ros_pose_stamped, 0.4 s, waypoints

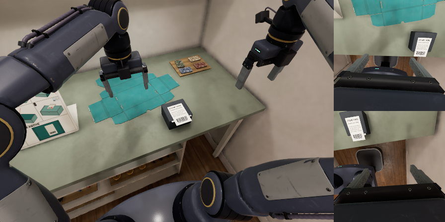R 289 -398 1199, 0 0 -100, 0 -100 0, 110. L 442 -25 1141, 0 0 -100, 0 -100 0, 110. Base. Head -19 51. Camera 40 -22 1498, 59 -21 -78, -33 -94 0
right_pose: {position: {x: 0.2890, y: -0.3983, z: 1.1991}, orientation: {x: 1.000, y: 0.000, z: 0.001, w: 0.001}}
right_gripper: {position: 0.1100}
left_pose: {position: {x: 0.4423, y: -0.0251, z: 1.1411}, orientation: {x: 1.000, y: 0.000, z: 0.000, w: 0.001}}
left_gripper: {position: 0.1100}
base: {forward: 0.0000, left: 0.0000, turn_left: 0.000}
head: {pan: -0.337, tilt: 0.899}

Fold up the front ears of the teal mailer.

right_pose: {position: {x: 0.2912, y: -0.4014, z: 1.1975}, orientation: {x: 1.000, y: 0.000, z: 0.000, w: -0.001}}
left_pose: {position: {x: 0.4443, y: -0.0281, z: 1.1402}, orientation: {x: 1.000, y: 0.000, z: 0.000, w: 0.000}}
base: {forward: 0.0429, left: -0.0705, turn_left: 0.027}
